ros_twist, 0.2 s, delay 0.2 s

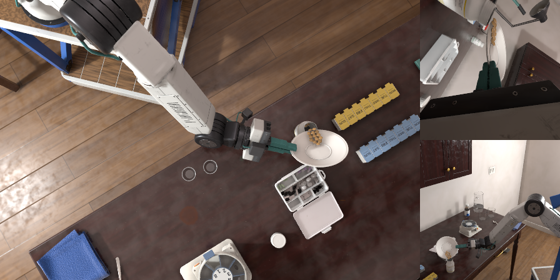R 511 740 139, -2 100 -7, -68 4 73, 1. Camera 637 552 1159, -9 -3 -100, -24 97 -1

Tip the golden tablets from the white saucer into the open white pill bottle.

twist: {linear: {x: -0.018, y: -0.003, z: 0.015}, angular: {x: 0.14, y: -0.37, z: 0.00}}
gripper: {position: 0.000}
